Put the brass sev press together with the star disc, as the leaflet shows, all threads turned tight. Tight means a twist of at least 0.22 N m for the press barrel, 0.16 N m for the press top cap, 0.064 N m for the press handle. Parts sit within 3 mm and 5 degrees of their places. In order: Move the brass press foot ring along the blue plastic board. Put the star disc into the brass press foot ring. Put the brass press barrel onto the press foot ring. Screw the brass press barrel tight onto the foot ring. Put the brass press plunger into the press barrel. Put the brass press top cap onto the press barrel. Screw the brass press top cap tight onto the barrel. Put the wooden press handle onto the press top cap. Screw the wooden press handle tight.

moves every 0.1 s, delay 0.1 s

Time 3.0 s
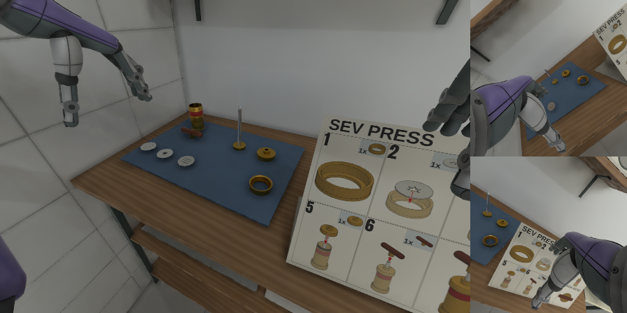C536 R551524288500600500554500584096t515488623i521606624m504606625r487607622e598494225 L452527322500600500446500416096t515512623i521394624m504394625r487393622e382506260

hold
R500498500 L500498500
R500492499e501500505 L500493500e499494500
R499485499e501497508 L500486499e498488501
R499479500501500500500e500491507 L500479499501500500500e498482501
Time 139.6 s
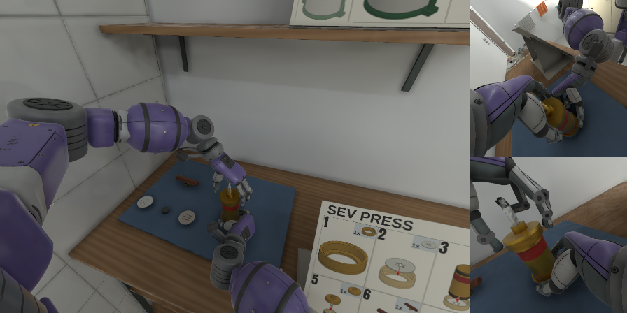C536 R497636350459556572587500549040t516510624i516584626m507545562r490543555e544594250 L496612352499600500403499525074t515498625i524409626m507409626r490459566e417537319

L500499500501463499500
L500500499500467499500
L500500499500468500500
L501500499500468500500
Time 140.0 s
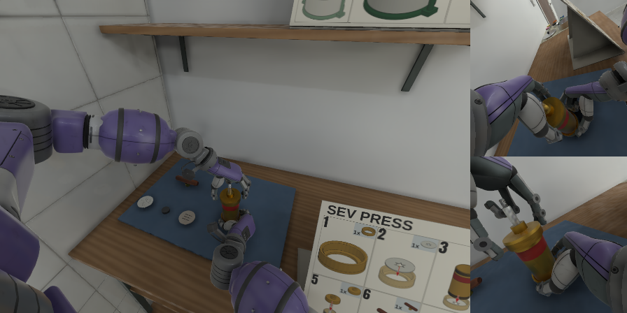C536 R497636350459556572587500549040t516510624i516584626m507545562r490543555e544594250 L496612352499600500404500473074t515498625i524409626m507409626r490459566e411535315

L501500500500467500500
L500500500500465500500
L500500501500462499500
L500499501500458499500
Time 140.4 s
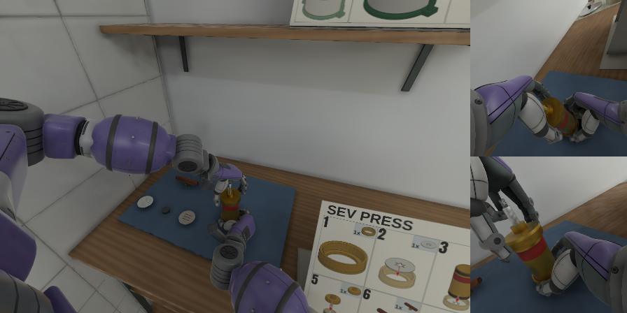C536 R497636350459556572587500549040t516510624i516584626m507545562r490543555e544594250 L496612351499600500427499431074t515498625i524409626m507409626r490459566e411536315

L501500501501453500500
L501500501501449500500e533505521
L501500501500447500500
L500500501500446500500
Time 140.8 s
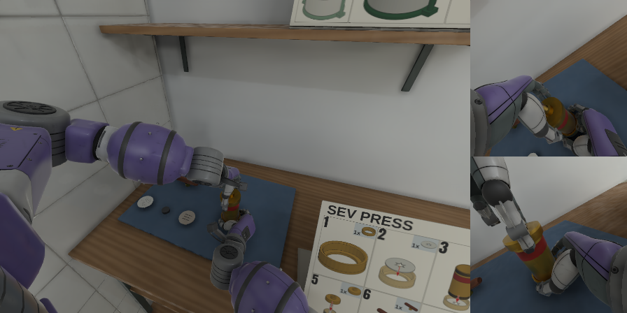C536 R497635350459556572587500549040t516510624i516584626m507545562r490543555e544594250 L496611351500600500488500401074t515498625i524409626m507409626r490459566e423539322

L500500500500445501500e548509518
L500501500500446501500
L501500500499445501500
L500502499499449501500e537511507
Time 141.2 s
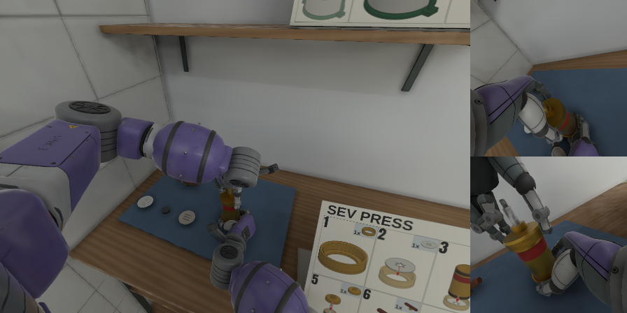C536 R497636350459556572587500549040t515510624i516584626m507545562r490543555e544594250 L496612352501600501562500421074t515498625i524409626m507409626r490459566e441544328

L500501499499457501500e529503505
L500500500500467500500e522497504
L500499500500483500500
hold
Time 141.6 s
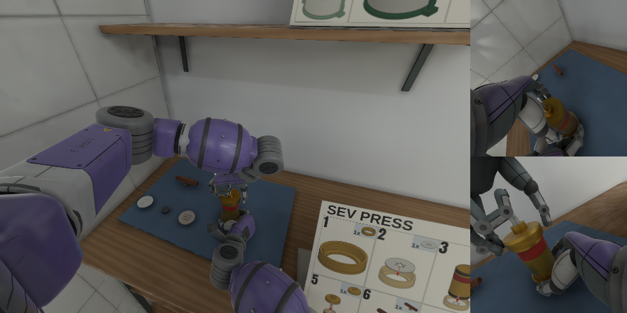C536 R497636350459556572587500549040t515510624i516584626m507545562r490543555e544594250 L496611351500600500594500467074t515498625i524409626m507409626r490459566e450544330

L500500500
hold
Lt500496500i500504500m500504500
L500500501500502500500t500491500i500509500m500510500
L500500501500505500500t500489500i500511500m500512500
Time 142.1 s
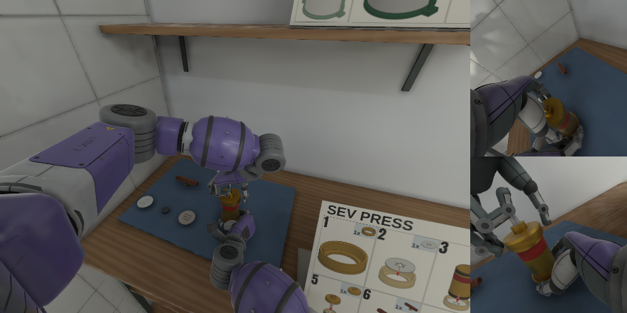C536 R497636350459556572587500549040t515510624i516584626m507545562r490543555e544594250 L496611351500600500595500467069t515496625i524411626m507411626r490459566e450544330

L500500501500508500500t500498500i500501500m500501499
L500500501500516500500t501488500i499504500m500504499r500500498
L500500501500533500500t501475497i499510499m500510497r500500497
L499500501500547500500t502468495i499515499m500515497e471488496
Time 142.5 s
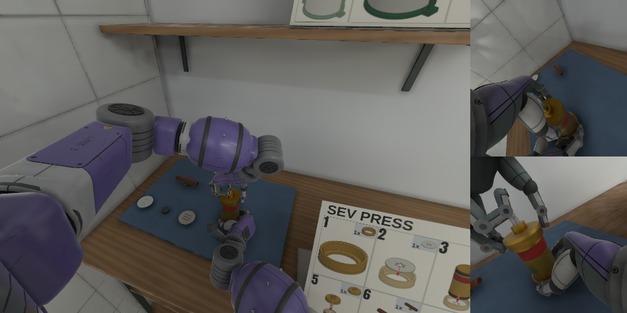C536 R497636350459556572587500549040t515510624i516584626m507545562r490543555e544594250 L496611352500600500586500450060t515491625i524416626m506416625r490459565e446543329

L499500500500552500500r500500497
L499500500500553500500t502467493i499517498m500516497r500500497
L499500500500552500500e456490486
Rt502528495i501473495 L500500501500553500500r500500497
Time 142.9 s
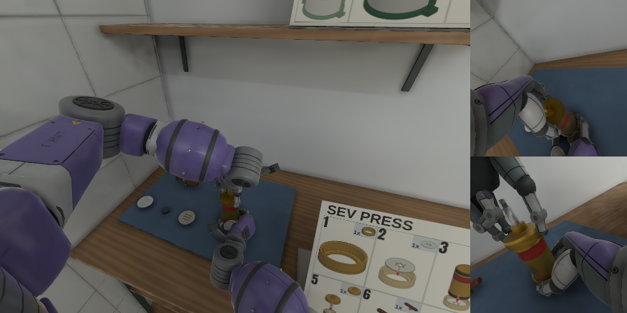C536 R497636350459556572587500549040t515510624i516584626m507545562r490543555e544594250 L496612352500600500529500404058t515490625i525417626m506417625r490459561e430538325

L500500501500554500500
L499500500500554499500
L499500500500552499500t502470494i498515498m500515497r500499498e468493480
L499500500499548500500t502473495i498514498m500514497
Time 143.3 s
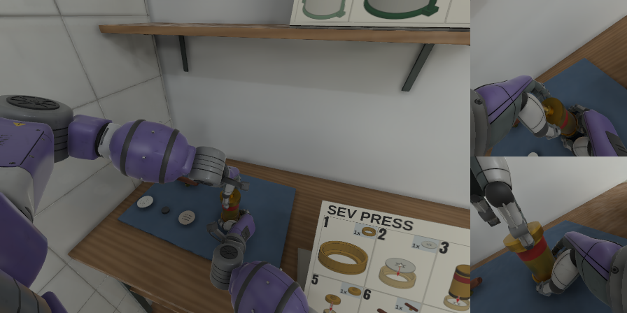C536 R497635350459556572587499549039t515510624i515584625m507545562r490543555e545594250 L496612351499600500454500411058t515489624i525416625m506416625r490459559e414536317

L499500500499540500500t501474496i498514499r500499498e490490493
Rt502527496i502474496 L499500500500533499500t501475497i498514499m500513498r500499498
L500500501500529499500t501476497
L499500501499528500500i498513499r499499499
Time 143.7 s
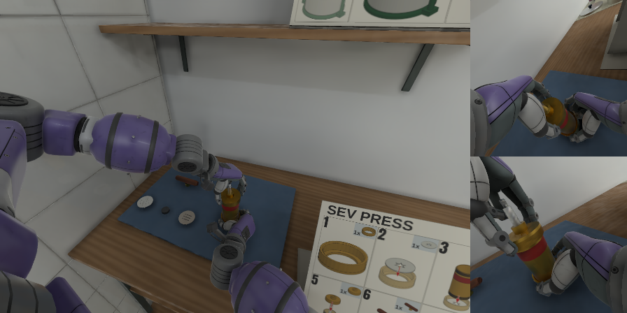C536 R497636350459556572587499549040t515510624i515584625m507545562r490543555e544594250 L496612351499600501413500450058t515489625i524416625m506416625r490458556e411533315

Rt502526496i503475497 L499500501499528500500t501475496i498514499e504504503
L500500501500529500500t501472495i498515499m500515497e504512503
L500500501500532500500t501469494i499517498m500516497
L500500501499539500500t501468494e516515510
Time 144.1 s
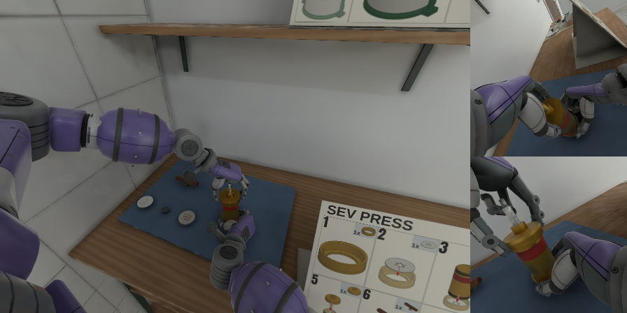C536 R497636350460556572587499549040t516510624i516584625m507545562r490543555e544594250 L496612351499600500400499490058t515490625i524416626m506416625r489457555e414536317

Rt501528496i502473496 L500500501499546500500
L500500501500545500500t501469494
L500500501501539500500
L500500500500531500500
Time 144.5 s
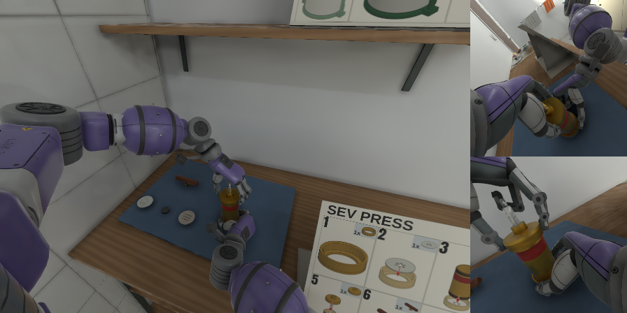C536 R497635350460556572587499549040t516510625i516584625m507545562r490543555e544594250 L496612351500600500413500549058t515489625i525416625m507416625r489457555e424541323

L500500501500527500500t501471495i498516499e525501510
L500500501500525500500
L500500500501524501500
Rt501529495 L500500500501523501500
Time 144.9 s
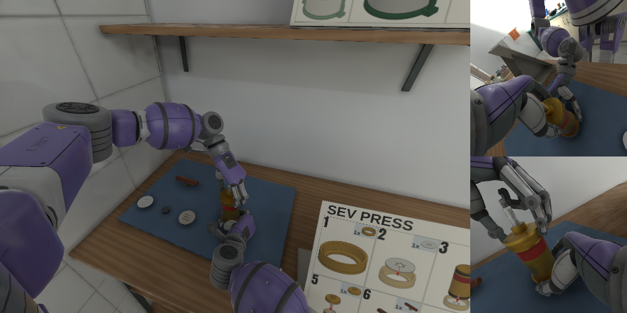C536 R497636350460556572587499549040t516510625i516584625m507545562r490543555e544594250 L496612352501600500438501579058t515490625i525416626m506417626r489457555e434542327

L500500500500524500500
L500500500500524500500t500470494i498516498
L500500500500523501500
L500500500500518501500e517497504
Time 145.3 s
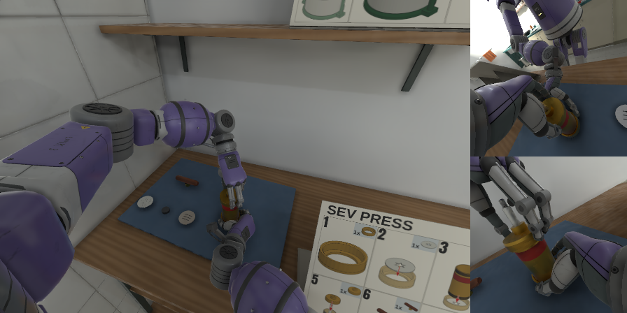C536 R497636350460556573587499549040t516510625i515584625m507545562r490543555e544594250 L496612352501600500468500595058t518490625i524417626m506417626r489457555e443543329

R500500500500500500500 L500500500500498500500t497470494m501515497
hold
hold
hold
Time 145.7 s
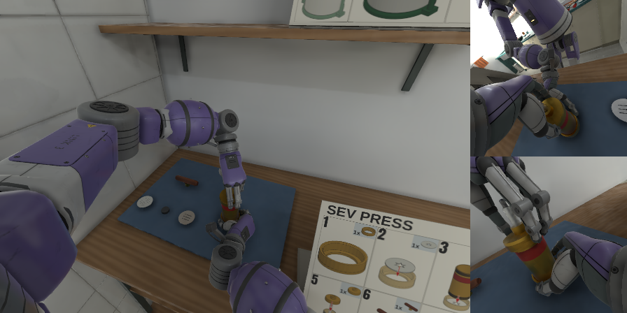C536 R497636350460556573587499548040t516510625i515584625m507545562r490543555e544594250 L496612351500600500470500595058t515490624i524417626m506417626r489457555e443542329

hold
L500500500500502500500
L500500500500505500500t499471495i498515498m500514497
L500500500500509500500t499472495i498514498
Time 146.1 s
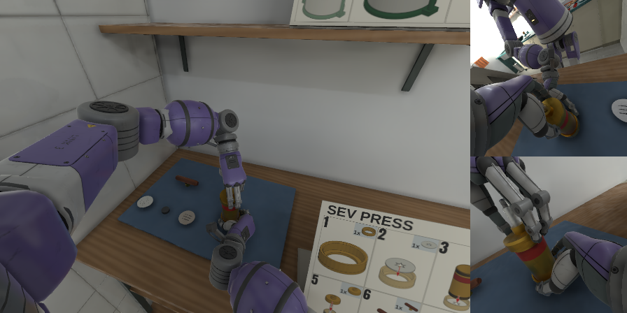C536 R497636350460556573587499549040t516510625i515584625m507545562r490543555e544594250 L496612351500600500471500596058t515490624i524417626m506417626r489457555e443542329

L500500500501511500500
Rt499529495 L500500500501513501500t497473495m501513497
L500500500500514501500
R500500500500500500500 L500500500500498500500
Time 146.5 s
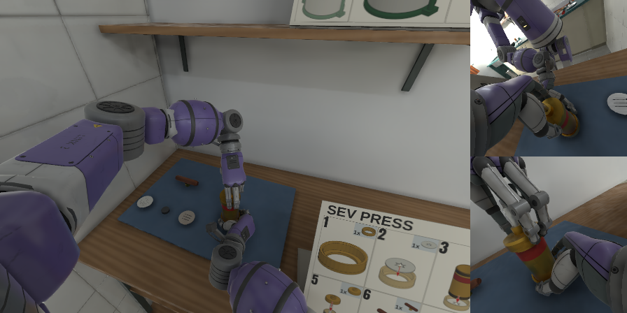C536 R497635350461556573588499548039t516510625i515584625m507545562r490543555e544594250 L496612352500600500487500599058t518490625i523417625m505417625r489457555e447543329

Lt494473495
hold
hold
hold
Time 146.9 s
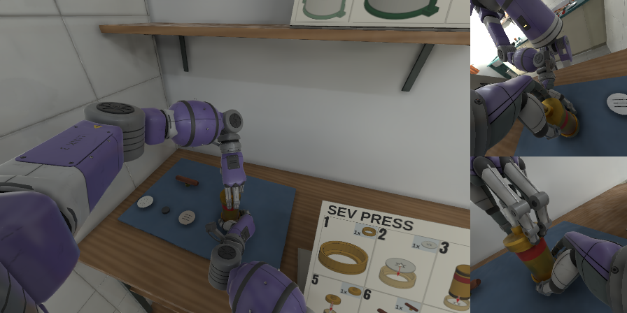C536 R497635350461556573588499548039t516510625i515584625m507545562r490543555e544594250 L496612351500600500481500598058t515490624i524417625m506417625r489457555e445543329

L500500500500503500500
Rt499527495 L500500500500505500500t496473496i499513499m501512498
L500500499500508500500
L500500499500511500500
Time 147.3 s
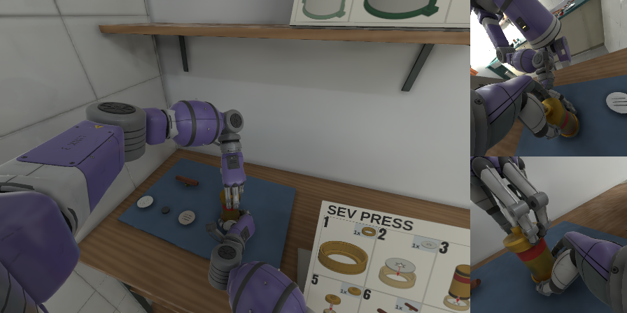C536 R497635350461556573588499548039t516510625i515584625m507545562r490543555e544594250 L496612352500600500484500599058t516490624i524417625m506417625r489457555e446543329

R500500500500500500500 L500500500500497500500
hold
Lt494473495i499512499
hold
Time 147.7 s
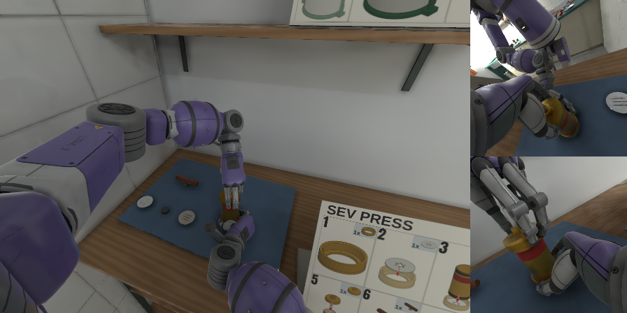C536 R497635350462556574588499547039t516511624i515584625m507545562r490543555e543594250 L496612352500600500483500599058t514490624i524417625m506417625r489457555e445543329

hold
Rt498525496i503475496 Lt498485499i499507500m501507499
L500500500500500500500t500499500i500501500m500501500
Ri503476497 Lt500501500i500499500m500499500
L500498500500501500500t500501500i500499500m500499500
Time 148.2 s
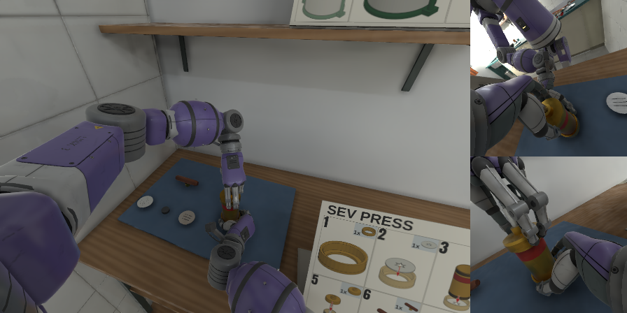C536 R497635350462556573588499547039t515510624i515584625m507545562r490543555e543594250 L496612351500600500483500599061t515492624i524416625m506416626r489457555e445543329

Rt498524496 L500489500t499501500i500498500m500498500
L500476501500500500500t499502500i500497500m500497500
L500462501500493500500t500506500i500493500m500493500r500501503
Rt499526496i502474496 L499453501500485500500t500505500r501503506e481478497
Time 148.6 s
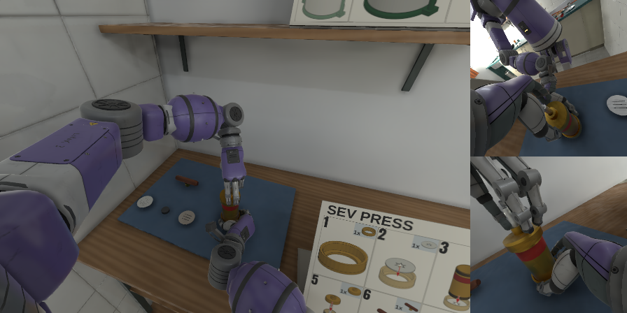C536 R497635350461556573588500547039t515511624i516584625m507545562r490543555e543594250 L496602352500600500480500598068t514495624i524412626m506412626r489457556e443540329

L493449506500475500500r501502508e473476494
L484452514500468500500t501500500m501499500
L472469525499463500500r500500504
L464489533499461500500r500500503
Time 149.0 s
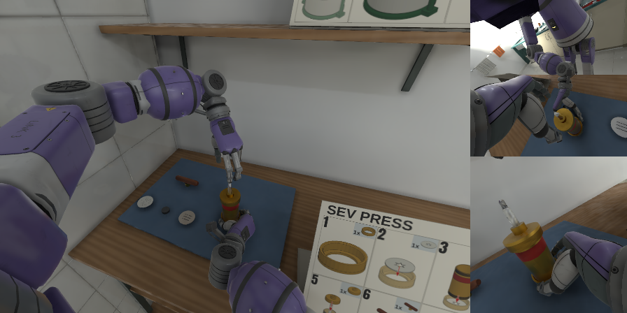C536 R497635350461556573588500548039t514511624i515584625m507545562r490543555e543594250 L490584357500600501441500581074t515498624i524408625m506409626r490459564e430532326

L459500537500459500500
L461502536500460500500
L462503534500460500500e475498487
L463503534500460500500
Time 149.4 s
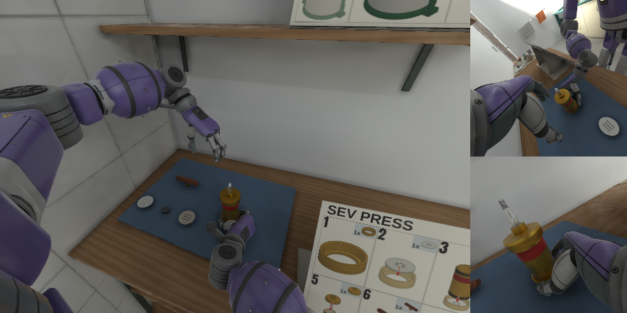C536 R497635350461556573588500548039t514511624i515584625m507545562r490543555e544594250 L473584372500600499406500534074t515498624i524408625m507409626r490460566e419533320

L462503534501459500500
Rt500526496 L463504533501460500500
L465510531501461500500
L467518530500459501500
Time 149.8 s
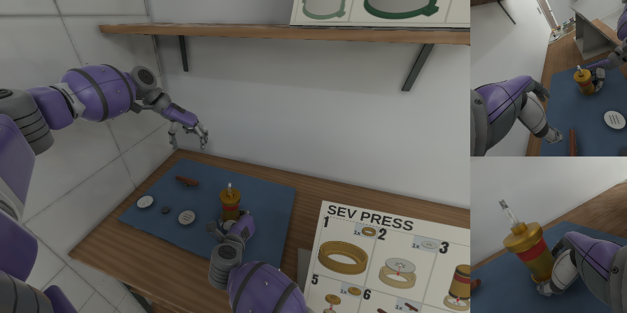C536 R497635350461556573588500548039t514511624i515584625m507545562r490543555e544594250 L458586386500600500403500475074t515498624i524408625m507409626r490460566e410533315

L479534520500460501500
L489549511501460500500
L497556503501463500500
L500556500501467500500e500505500
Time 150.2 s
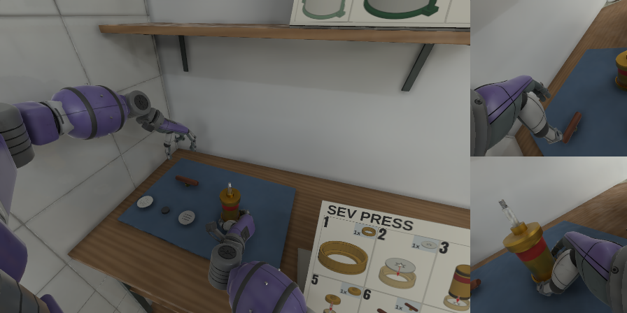C536 R497635350461556573588500548039t515511624i515584625m507545562r490543555e544594250 L451601392500600499428499431074t515498624i524408625m507409626r490460566e407536311

L503550498501474500500
L503541498501481500500
L502528498500489500500
L502518499500494500500
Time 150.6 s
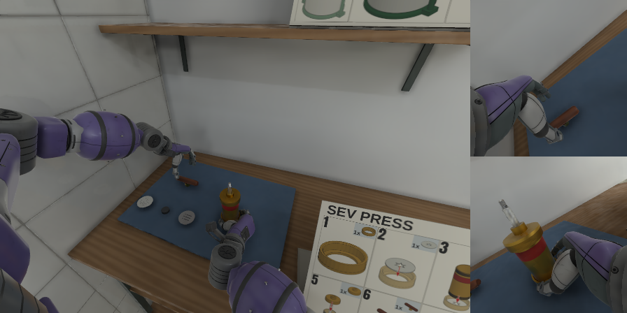C536 R497635350461556573588500547039t515511624i515584625m507545562r490543555e544594250 L451621392500600500457500410074t515498624i524408625m507409626r490460566e409539313

L500509500500497500500
L500505500500498500500
L500502500
Rt501526496 L501502500
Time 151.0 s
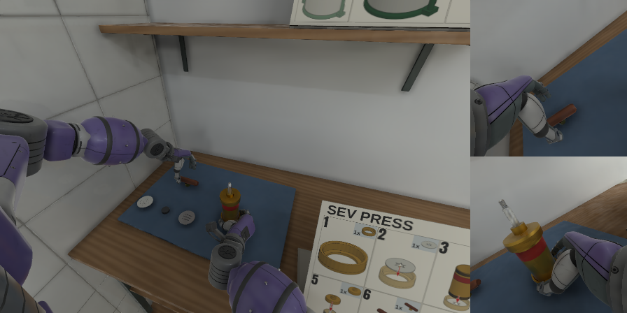C536 R497635350461556573588500547039t515511624i515584625m507545562r490543555e544594250 L451624392500600500461500408074t515498624i524408625m507409626r490460566e409539313

hold
hold
hold
L499508499t500495500i500505500m500505500
L498515498500499500500t500490500i500510500m500510500
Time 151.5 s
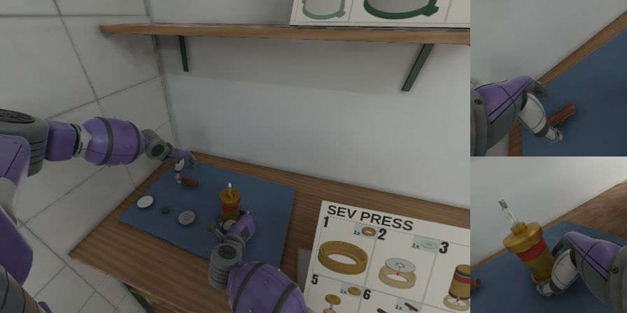C536 R497635350461556573588500547039t515511624i515584625m507545562r490543555e544594250 L452624392500600500460500408074t515498624i524408625m507409626r490460566e410539314

L498517498t500489500i500512500m500512500
L499512499t500489500i500512500m500512500
L500507499t500490500i500512500m500512500
L500504500t500491500i500505500m500506500
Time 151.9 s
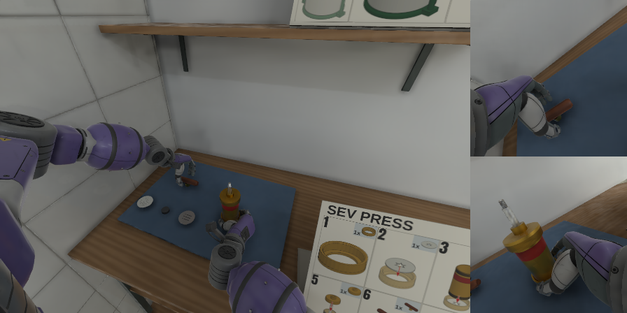C536 R497635350461556573588499547039t515511624i515584625m507545562r490543555e544594250 L451631391500600500461500408047t515485625i524423626m507423626r490460566e411542315

Lt500501500
Lt500494499i499505499m500505499r500500499
L500501500t500499500i500502500m500502500r500501500
Lt500496499i500502499m500503499r500501500
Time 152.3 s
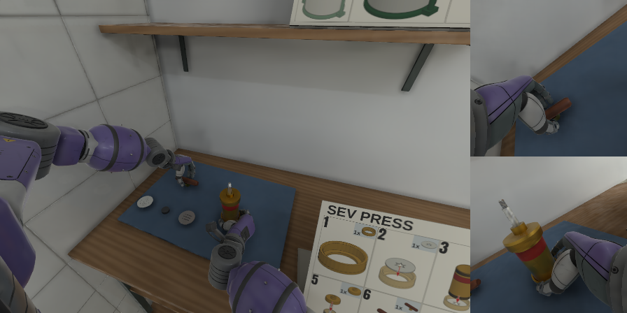C536 R497635350461556573588499547039t515511624i515584625m507545562r490543555e544594250 L451631391500600500461500408034t515479624i524429625m507430625r490460566e412542315

Lt500489498i499505499m499504498r500500498
Lt500499500i500499500m500499500r500499500
Lt500501501i500500501m500501501
Lt500500501i500502501m500503501
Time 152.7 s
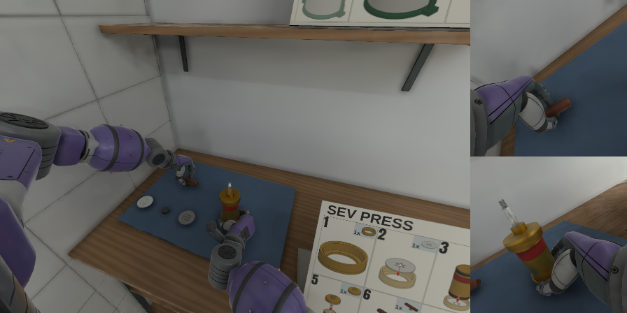C536 R497635350461556573588499547039t515511624i515584625m507545562r490543555e544594250 L451631391500600500461500408027t515473624i523431625m506432625r490460565e412542315

Lr500500501
Lt500495500i500505500m500505500
Lt500496500i500505500m500505500
Lt500496500i500505500m500505500
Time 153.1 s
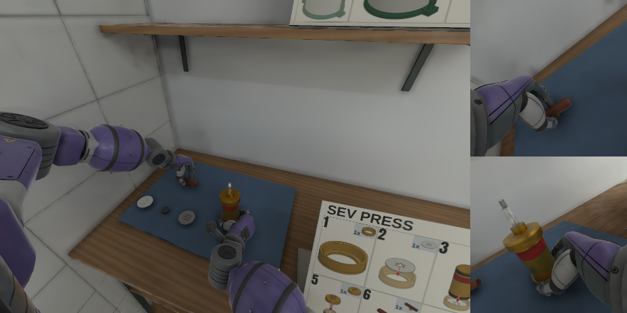C536 R497635350461556573588499547039t515511624i515584625m507545562r490543555e544594250 L451631391500600500461500408021t515471624i523435626m506436625r490459566e412542315

Lt499500500i500501500m500501500
Lt501489497i499505498m500505497r500500498
Lt502477492i499511496m499510495r500500497
Lt503470487i498515494m499514493
L500499500t503471488r500500497
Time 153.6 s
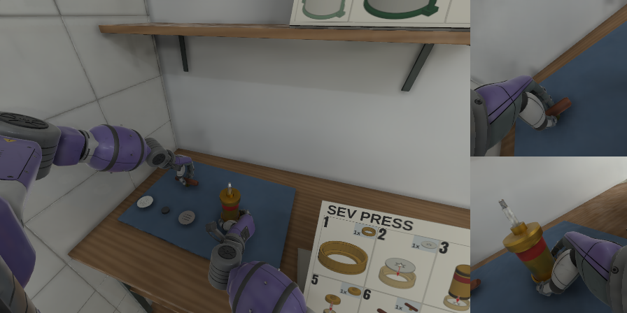C536 R497635350461556573588499547039t515511624i515584625m507545562r490543555e543594250 L451631391500600500461500408017t515469624i523437625m506438625r490459565e412542315

L500494500i498515494m500515493r500500497
L500487500r500500497
L502477498r500500497
L505469496
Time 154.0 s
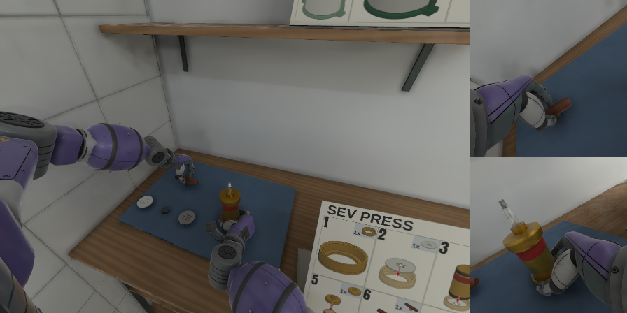C536 R497635350461556573588499547039t515511624i515584625m507545562r490543555e544594250 L451629391500600500461500408015t515468624i524438625m507438625r490459561e411541314

L511460490i497514495r500499497
L519456483
L527457475
L533463470r500499498
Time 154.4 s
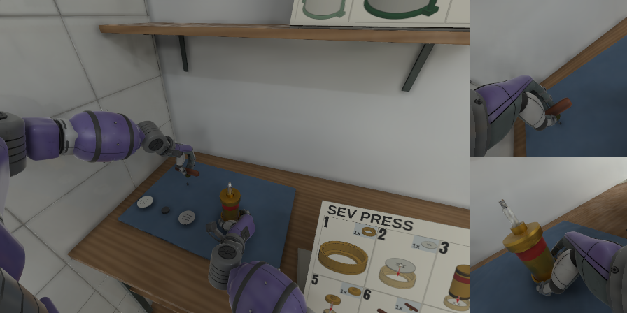C536 R497635350461556573588499547039t515511624i515584625m507545562r490543555e544594250 L457611386500600500461500408015t515468624i524438625m507438625r490458557e403536308

L538469466
L542471463
L541474463e504493505
L541475463
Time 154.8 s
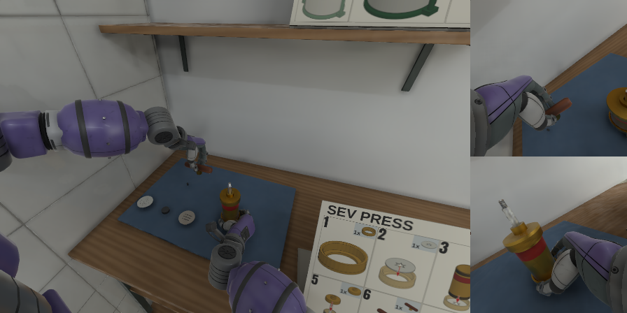C536 R497635350461556573588499547039t515511624i515584625m507545562r490543555e543594250 L471599373500600500461500408015t515468624i524438625m507438625r490458556e402535307

L540476465
L539478465
L532484471
L525491477
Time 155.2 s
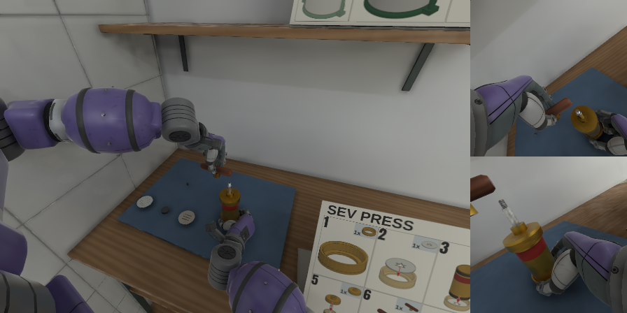C536 R497635350461556573588499547039t515511624i515584625m507545562r490543555e544594250 L488589358500600500461500408015t515468624i524438625m507438625r490458556e406532311

L516497485
L508502492t504471488r499499500
L504503497
L501503500
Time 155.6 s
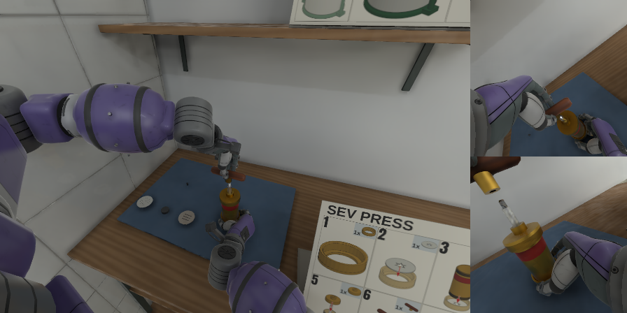C536 R497635349461556573588499547039t515511624i515584625m507545562r490543555e544594250 L495587351500600500461500408015t515468624i524438625m507438625r490457555e411531315

L500502501
L500502500
hold
Rt502526496
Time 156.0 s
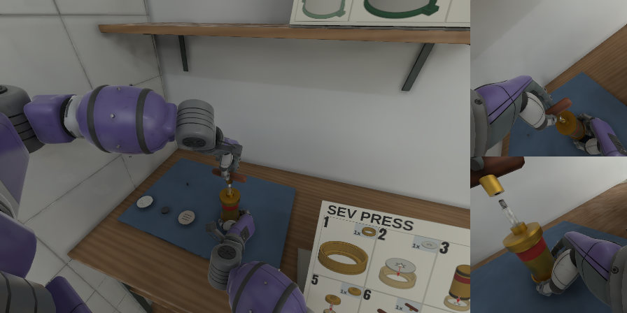C536 R497635349461556573588499547039t515511624i515584625m507545562r490543555e544594250 L496588351500600500461500408015t516468624i524438625m507438625r489457556e411531315

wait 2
L500500501
L500501503
L500503503
L500505502
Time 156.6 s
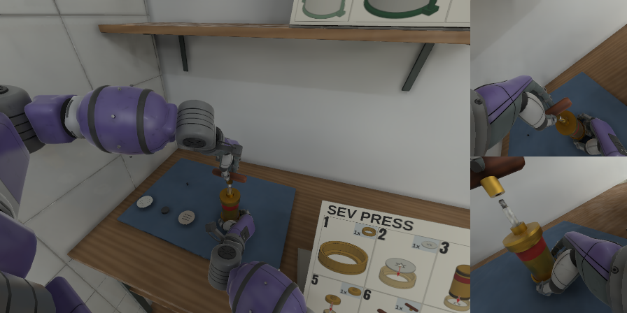C536 R497635350461556573588499547039t516511624i515584625m507545562r490543555e544594250 L496588351500600500461500408015t516468624i524438625m507438625r489457556e411531315

L500505501
L500505500
hold
hold
